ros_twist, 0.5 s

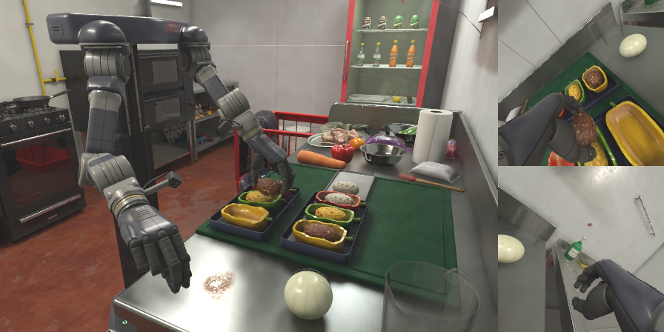R 585 -571 993, 46 -20 -86, 79 -36 50, 14, tips 15 32 124, 24 62 125, 6 61 125, -10 40 66, -21 39 60. L 563 -150 990, 0 0 -100, -100 -2 0, 68, tips 15 -5 125, 24 -88 125, 6 -89 125, -10 -42 58, -21 -41 53. Base. Camera 890 -904 1350, -43 83 -35, 89 46 -1

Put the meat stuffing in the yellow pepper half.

right_twist: {linear: {x: 0.000, y: 0.000, z: 0.000}, angular: {x: 0.00, y: 0.00, z: 0.00}}
right_gripper: {position: 0.014}
right_thumb: {thumb_x: 0.000, thumb_y: 0.000, thumb_z: 0.000}
right_index: {index_x: 0.000, index_y: 0.000, index_z: 0.000}
right_middle: {middle_x: 0.000, middle_y: 0.000, middle_z: 0.000}
right_ring: {ring_x: 0.000, ring_y: 0.000, ring_z: 0.000}
right_little: {little_x: 0.000, little_y: 0.000, little_z: 0.000}
left_twist: {linear: {x: -0.074, y: -0.141, z: -0.021}, angular: {x: 0.00, y: -0.01, z: -0.05}}
left_gripper: {position: 0.053}
left_thumb: {thumb_x: 0.002, thumb_y: -0.002, thumb_z: 0.000}
left_index: {index_x: 0.000, index_y: 0.000, index_z: 0.000}
left_middle: {middle_x: 0.000, middle_y: 0.000, middle_z: 0.000}
left_ring: {ring_x: 0.000, ring_y: 0.000, ring_z: 0.000}
left_little: {little_x: 0.000, little_y: 0.000, little_z: 0.000}
cmd_vel: {linear: {x: 0.000, y: 0.000}, angular: {z: 0.000}}
